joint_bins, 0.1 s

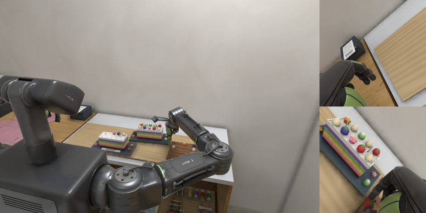R joints 87 52 -84 93 74 -60 25, 578 -229 935, -1 1 -100, 94 34 -1, 6, tips 15 32 124, 15 62 125, 6 44 70, -10 40 63, -21 40 56. L joints 67 84 -48 115 78 -76 29, 444 392 1012, 0 0 -100, -100 1 0, 69, tips 15 -5 124, 23 -89 125, 6 -88 125, -10 -40 66, -22 -39 60. Torso joints 362. Base. Camera -303 -392 1536, 88 22 -42, 24 -97 1

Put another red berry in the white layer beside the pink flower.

130 119 129 132 122 122 141 0 128 128 128 128 128 128 128 128 128 128 128 128 128 128 128 128 128 128 128 128 128 128 183 128 128 128 128 128 128 128 128 128 128 128 128 128 128 128 128 128 128 128
